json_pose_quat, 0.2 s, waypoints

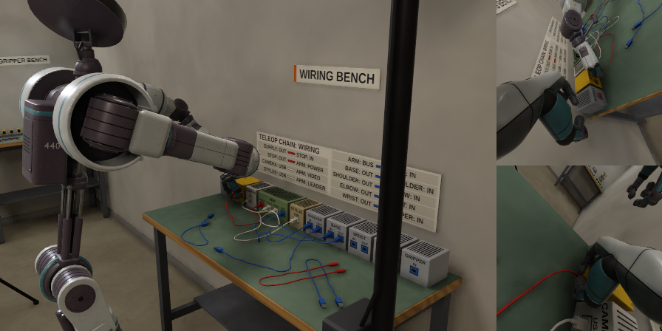R 761 349 33, 29 -1 -96, 7 100 1, 0, tips 25 44 133, 28 71 135, 9 56 78. L 760 582 205, 37 10 -92, -28 96 -1, 15, tips 24 -34 133, 26 -83 135, 9 -54 93. Base. Camera -370 -1276 739, 58 77 -27, 80 -60 -2
{"right": {"position": [0.761, 0.349, 0.033], "rotation": [0.149, 0.035, 0.988, 0.002], "gripper": 0.000, "thumb": [0.025, 0.044, 0.133], "index": [0.028, 0.071, 0.135], "middle": [0.009, 0.056, 0.078]}, "left": {"position": [0.760, 0.582, 0.205], "rotation": [0.196, -0.137, 0.971, 0.025], "gripper": 0.015, "thumb": [0.024, -0.034, 0.133], "index": [0.026, -0.083, 0.135], "middle": [0.009, -0.054, 0.093]}, "base": [0.000, 0.000, 0.000]}

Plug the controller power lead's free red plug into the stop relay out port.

{"right": {"position": [0.767, 0.347, 0.037], "rotation": [0.145, 0.035, 0.989, 0.000], "thumb": [0.026, 0.054, 0.128], "index": [0.029, 0.061, 0.129]}, "left": {"position": [0.761, 0.582, 0.205], "gripper": 0.014, "thumb": [0.025, -0.033, 0.133], "index": [0.025, -0.084, 0.135]}, "base": [0.000, 0.000, 0.001]}
